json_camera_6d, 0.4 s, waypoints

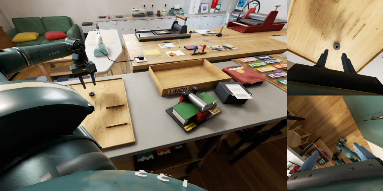R 463 239 74, -1 75 66, -16 65 -74, 110. L -301 -61 667, -1 75 67, -83 37 -43, 43. Base. Head 41 42. Camera 1321, 0 -74 -67
{"right": {"position": [0.463, 0.239, 0.074], "rotation": [0.986, 0.113, -0.119, -0.164, 0.650, -0.742], "gripper": 0.110}, "left": {"position": [-0.301, -0.061, 0.667], "rotation": [0.564, 0.556, -0.611, -0.826, 0.368, -0.428], "gripper": 0.043}, "base": [0.000, 0.000, 0.000], "head": [0.721, 0.735]}

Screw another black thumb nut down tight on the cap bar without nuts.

{"right": {"position": [0.463, 0.239, 0.074], "rotation": [0.986, 0.114, -0.119, -0.164, 0.650, -0.742], "gripper": 0.110}, "left": {"position": [-0.301, -0.015, 0.697], "rotation": [0.579, 0.550, -0.602, -0.815, 0.376, -0.440], "gripper": 0.043}, "base": [0.000, 0.000, 0.000], "head": [0.720, 0.735]}
